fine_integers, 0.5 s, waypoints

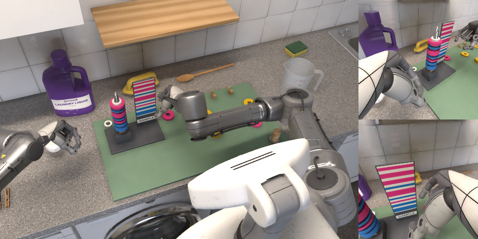R 654 -50 177, 32 48 -82, 83 -56 0, 36, tips 13 15 126, 16 87 128, 7 47 80, -11 44 71. L 595 241 184, -23 -53 -82, -92 40 0, 0, tips 18 -43 122, 20 -56 123, 7 -47 73, -10 -44 65. Camera -78 221 1054, 57 -28 -77, -41 -91 3
65449,-4993,17714,-24326,-12855,-7691,3605,1342,1480,12643,1608,8694,12769,667,4716,7989,-1068,4384,7121,59478,24071,18418,14229,-21655,4521,0,1843,-4275,12154,2016,-5573,12320,723,-4702,7336,-1049,-4426,6536

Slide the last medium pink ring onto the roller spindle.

72896,-11922,5974,-24251,-12970,-7631,3556,1312,1468,12645,1574,8669,12795,668,4717,7999,-1066,4384,7130,59498,24075,18422,14227,-21663,4521,58,1844,-4381,12155,1997,-5327,12220,711,-4701,7411,-1049,-4443,6598
